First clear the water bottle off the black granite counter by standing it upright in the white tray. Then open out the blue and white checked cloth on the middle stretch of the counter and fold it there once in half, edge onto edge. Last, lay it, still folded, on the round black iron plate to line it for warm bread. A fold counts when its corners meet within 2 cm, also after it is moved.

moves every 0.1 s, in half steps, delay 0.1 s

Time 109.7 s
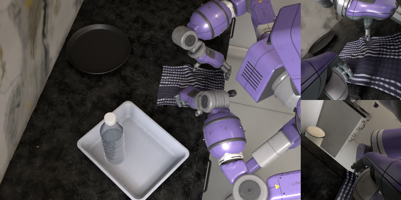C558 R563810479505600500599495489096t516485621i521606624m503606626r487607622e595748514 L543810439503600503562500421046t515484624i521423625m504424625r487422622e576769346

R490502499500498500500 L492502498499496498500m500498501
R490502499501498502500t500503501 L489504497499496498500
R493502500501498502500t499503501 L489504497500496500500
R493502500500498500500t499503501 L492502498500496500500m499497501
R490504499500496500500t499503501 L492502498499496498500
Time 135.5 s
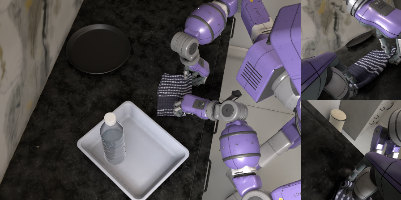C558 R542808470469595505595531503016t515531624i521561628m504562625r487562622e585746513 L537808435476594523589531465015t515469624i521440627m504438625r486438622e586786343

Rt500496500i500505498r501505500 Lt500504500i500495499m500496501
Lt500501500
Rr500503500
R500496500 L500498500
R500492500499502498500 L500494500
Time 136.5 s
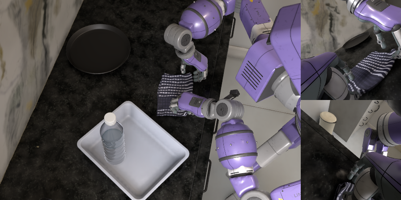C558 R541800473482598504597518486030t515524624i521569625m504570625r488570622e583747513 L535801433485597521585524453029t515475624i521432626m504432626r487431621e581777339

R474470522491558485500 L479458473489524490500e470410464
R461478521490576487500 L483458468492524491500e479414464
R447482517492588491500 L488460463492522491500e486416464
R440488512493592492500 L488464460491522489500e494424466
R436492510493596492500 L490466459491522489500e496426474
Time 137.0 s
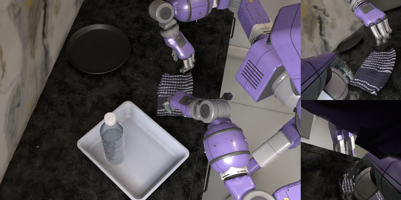C558 R532794478495600503571505430030t515524624i521569625m504570625r488570622e582747513 L531791424496599515575513435029t515475624i521432626m504432626r487431621e576758331

R439496511494598494500 L489468458492520491500e503432470
R449500512496598498500 L489472458496516493500e505442476
R453502511498598501500 L489474453497512495500e507454477
R456504512501600502500e549518504 L489476451495510496500e511472475
R462504511501600502500e552520502 L489480458497510495500
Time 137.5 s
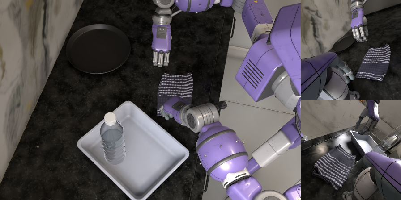C558 R516793481501600500476500403030t515524624i521569625m504570625r488570622e590749514 L528782411505600508564504423029t515475624i521432626m504432626r487431621e577740322

R471506506501602502500e559504502 L491486468497510495500
R484506500501602502500e560504499 L496492481495506496500
R495504496501596502500e556514497 L499498494496504498500e499486503
R502502492501592502500e543526493 L499500498e499486503
R506502490501594502500 Le502490499
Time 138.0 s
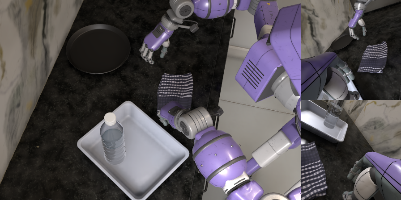C558 R511794481501600500411501454030t515524624i521569625m504570625r488570622e601751514 L527780406508600506559500420029t515475624i521432626m504432626r487431621e578739321

R506504487501594502500e503510498
R507506484500596500500
R506504483500592500500
R508506482500592500500
R511508475499592498500e402478500
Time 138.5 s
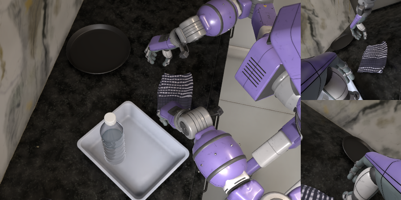C558 R514796477500600499412501547030t515524624i521569625m504570625r488570622e595755513 L527780406508600505559500420029t515475624i521432626m504432626r487431621e578737321

R513508471498590497500e388474492
R513508474498576497500e397478482
R510508478501560497500
R506506487501534497500
hold
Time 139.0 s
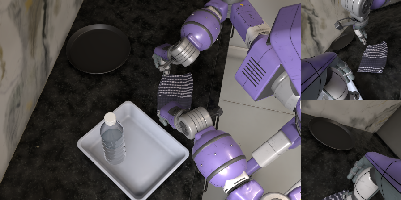C558 R516798471500600498455502589030t515524624i521569625m504570625r488570622e572750510 L527780406508600505559500420029t515475624i521432626m504432626r487431621e578737321

R502500499
hold
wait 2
R510512494502492496500t500497500i500503500m500503500r500503500
R522526487506480494500
R529536483508474493500
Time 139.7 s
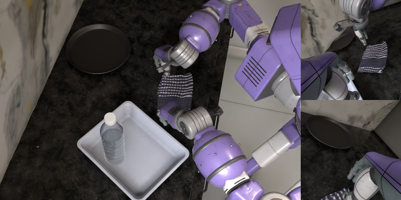C558 R518800470503600499452502587033t515523624i521571625m504571625r488572622e572750510 L527780406508600506559500420029t515475624i521432626m504432626r487431621e578737321

R529540483509476495500
R518538487508482498500
R508532493504488500500
R502520496
hold
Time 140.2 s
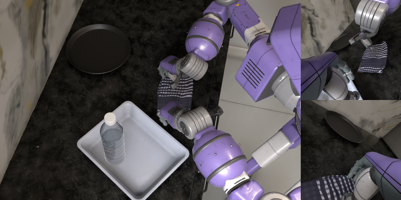C558 R523809467505600506437498578036t515522624i521572625m504573625r488573622e572749510 L527780406508600506559500420029t515475624i521432626m504432626r487431621e578737321

hold
Ri500500501
R498502501
R500504500
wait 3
Rt500504501i500494500m500495501r500494500
R500504500m500495500
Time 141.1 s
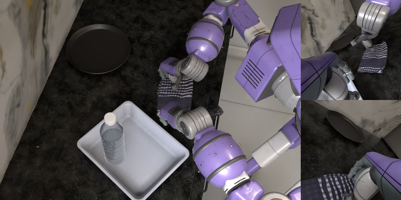C558 R523809467504600506437498578034t515522624i521572626m504572625r488572622e571749510 L527780406508600506559500420029t515475624i521432626m504432626r487431621e578737321

Rt500504500i500493500m500495500r500494500
Rt500506500i500493500m500494500r500494500
Rt500506500i500494500r500494500
R501506502t500505500i500493500m500495500r500494500
Rt500505500i500493500m500494500r500494500
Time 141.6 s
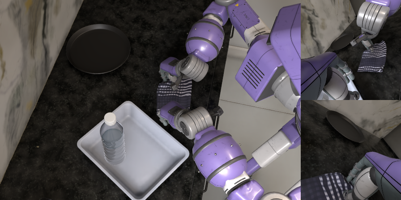C558 R523809467504600506437498578019t515529625i521563626m504564626r488562622e571749510 L527780406508600506559500420029t515475624i521432626m504432626r487431621e578737321

R502504499t500506500i500493500m500495500r500494500
Rt500506500i500493500m500495500r500494500
Rt500506499i500493499m500494499r500494500
Rt500507500i500492499m500494500r500494500
Ri500493498m500495500r500494499
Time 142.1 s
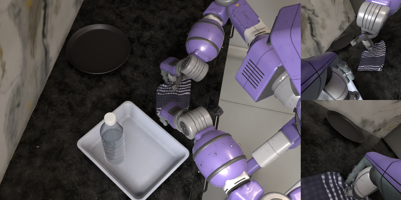C558 R523809467504600506437498578004t515535625i521553626m504555625r487552622e572749510 L527780406508600506559500420029t515475624i521432626m504432626r487431621e578737321

Rt500504499i500498499m500495500r500495499
Rt500503498m500493499
Rt501507498i500497499m500497499r500498500
Rt501512497i500494498m501498498
Rt501518495i500492497m501497497
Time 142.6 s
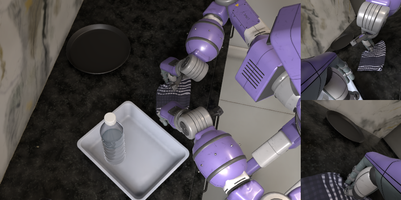C558 R523809467504600506437498578002t515535625i521552626m503551626r487547621e572749510 L527780406508600506559500420029t515475624i521432626m504432626r487431621e578737321

Rt502520494i499490497
hold
hold
Ri499490496m500494498
hold
hold
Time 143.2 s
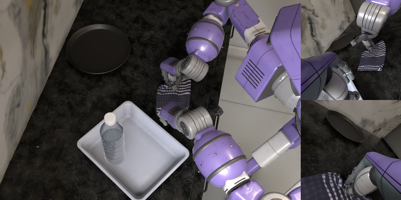C558 R523809467505600506437498578001t515536626i521552626m504553626r487547622e572749510 L527780406508600506559500420029t515475624i521432626m504432626r487431621e578737321

hold
R491498505499496498500
R481492511497490499500
R469486518499486503500
R460482523501480506500
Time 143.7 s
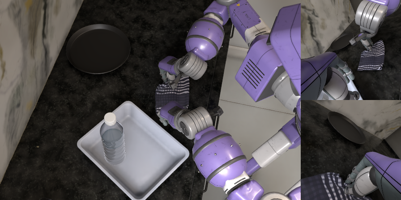C558 R520808468505600505433499575001t515536626i521553626m503552626r487547622e575750511 L527780406508600506559500420029t515475624i521432626m504432626r487431621e578737321

R449482528506474515500
R444484531511470522500t501519494
R442486532513470525500
R440486533513470525500e538512505
R442488532513472522500e531508505
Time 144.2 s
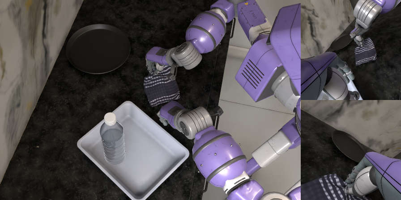C558 R505804476486598512418482554001t515537626i521553626m503552626r487547622e584751513 L527780406508600506559500420029t515475624i521432626m504432626r487431621e578737321

R447488529512476521500
R457490525511478519500
R467492519508484514500
R483496510505492509500
hold
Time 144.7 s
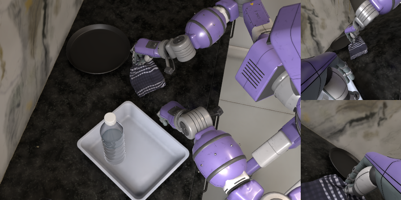C558 R493801483469593517414464535001t516537626i521554627m503553626r487547622e588752513 L527780406508600506559500420029t515475624i521432626m504432626r487431621e578737321

hold
hold
R492492502502498503500
R483484507505496509500
R475480513507494512500
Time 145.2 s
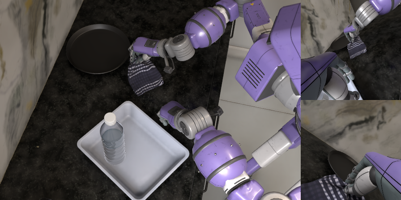C558 R491799484465592518414461533001t516537626i521554627m503553626r487547622e588752513 L527780406508600506559500420029t515475624i521432626m504432626r487431621e578737321

R466482518510492513500
R458488523511492510500
R453496526509490507500e480494498
R449500528508490505500e478490499
R446500530508492505500t501518494e469494495
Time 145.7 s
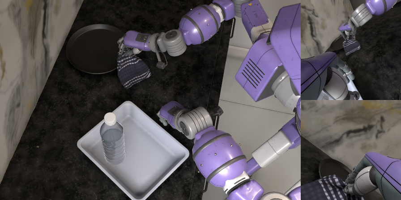C558 R478796490455587523416451522001t516538626i521554627m503553627r487547622e584751513 L527780406508600506559500420029t515475624i521432626m504432626r487431621e578737321

R445502528508492505500e466492494
R445506528506492503500e465498493
R446510530506494503500e464502491
R446512530506494503500e462498490
R449514528505496504500e461498488
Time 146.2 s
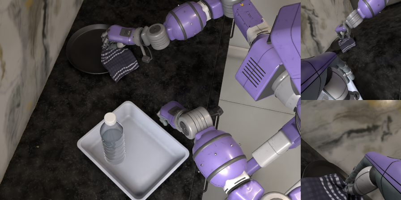C558 R464797498452584525416447514001t516538626i521554627m503553627r487547622e577750511 L527780406508600506559500420029t515475624i521432626m504432626r487431621e578737321

R449514528505498504500e457498486
R449512528502498503500e456496484
R451512527501498502500e458492483
R459510522503498501500
R472508516
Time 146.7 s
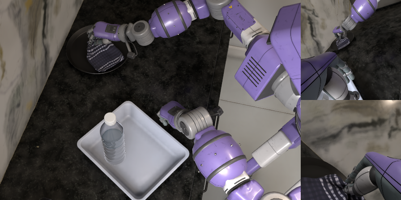C558 R449802506449582526417445509001t516538626i521554627m503553627r487547622e563749506 L527780406508600506559500420029t515475624i521432626m504432626r487431621e578737321

R485504509
hold
hold
hold
R509504499
R517508497
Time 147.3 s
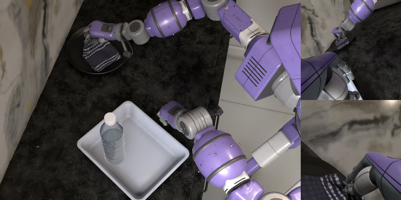C558 R447802507449582527417445509001t516538626i521554627m503553627r487547622e561748506 L527780406508600506559500420029t515475624i521432626m504432626r487431621e578737321

R521510497498500497500
R519510496496500493500
R515514498492500486500
R512514500488500479500
R508510502485500471500
